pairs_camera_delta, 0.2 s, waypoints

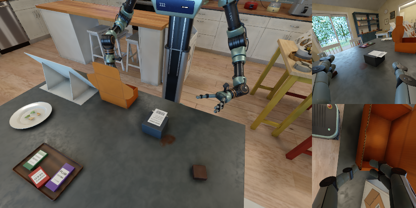R -311 -205 1049, 2 91 41, -19 41 -89, 25, tips 0 -22 146, 12 20 147, -12 20 147. L 280 -7 798, -92 31 -26, -38 -45 81, 126, tips 0 75 145, 12 -74 147, -12 -74 147. Base. Camera 1469, 3 -72 -69

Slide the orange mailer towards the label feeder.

R: position x=+2 y=+4 z=-1 rotation rx=+2.5 ry=+7.4 rz=-5.4 grip=+1 thumb thumb_x=+0 thumb_y=+0 thumb_z=+0 index index_x=+0 index_y=+0 index_z=+0 middle middle_x=+0 middle_y=+0 middle_z=+0 | L: position x=+0 y=+0 z=+0 rotation rx=-0.1 ry=+0.0 rz=+0.0
